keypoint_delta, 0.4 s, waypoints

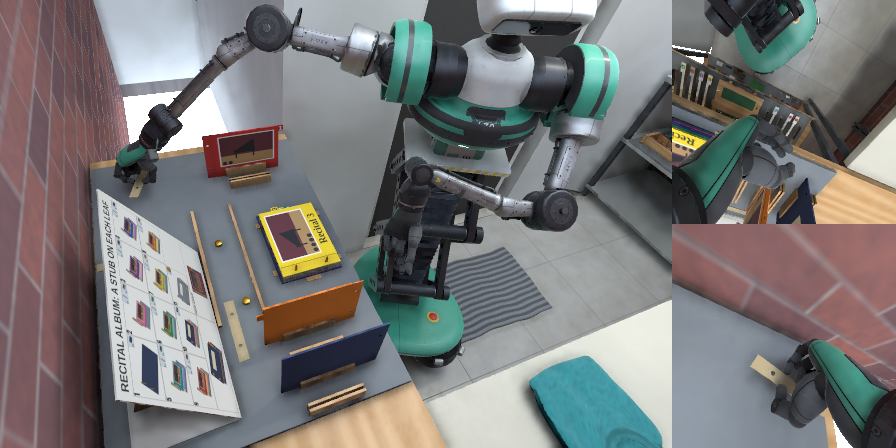R -446 817 831, 1 100 1, -100 2 -9, 8, tips 18 30 107, 18 63 108, 6 44 64, -10 41 57, -22 41 51. L 244 753 559, -5 46 -88, 2 -89 -47, 13, tips 14 -33 124, 24 -60 125, 7 -60 125, -10 -40 66, -21 -39 59. Base. Camera 868, 8 74 67, 99 -11 0

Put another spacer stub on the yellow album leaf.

R549421440517495525535500521t500507497i502492497m500501499r499501499l500501499 L501500500499504502499496498t500500500i500500500m500500500r500500500l500500500 B500500500
